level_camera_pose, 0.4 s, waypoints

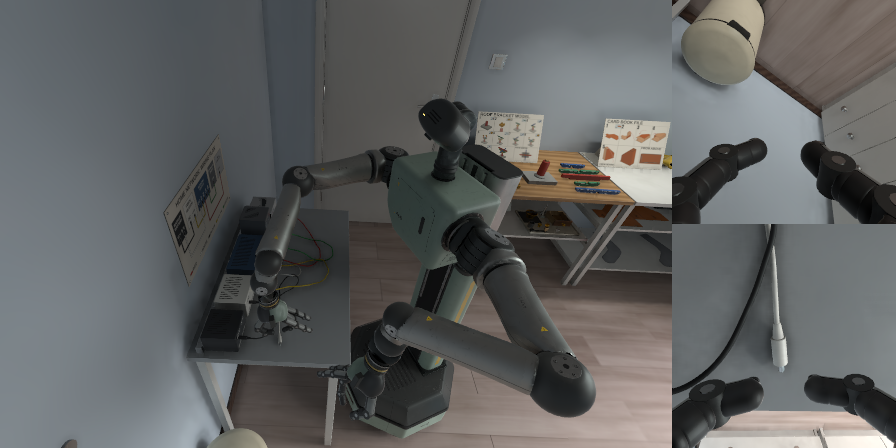R -139 969 628, 13 99 -5, 97 -12 19, 23, tips 0 -21 129, 23 102 129, 0 20 131, -23 100 131. L 75 878 366, -35 90 -26, 61 1 -79, 22, tips 0 20 145, 23 -102 129, 0 -19 146, -23 -102 129. Base. Camera 1016, 3 63 78, 100 -5 0
R465742407513599495597488519023t500500500i500500500m500500500r500500500 L519719341465590474561501421022t500500500i500500500m500500500r500500500 B500500500

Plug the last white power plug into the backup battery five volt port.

R466750407510599498595491531023t500501500m500499499r500503497 Lm500501500
